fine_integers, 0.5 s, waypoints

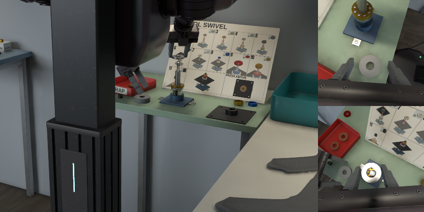R 495 -18 183, 44 28 -85, 54 -84 0, 45. L 435 95 53, 12 -51 -85, -97 -24 0, 77. Base. Camera -1122 -642 560, 87 37 -32, 40 -92 3
49536,-1844,18318,-27668,-8089,-7812,4498,43507,9463,5337,21531,-16897,6087,7682,0,0,0

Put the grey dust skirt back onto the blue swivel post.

49530,-2022,15011,-27655,-8079,-7820,3583,43562,9258,2660,21547,-16893,6085,7682,3,1,-3
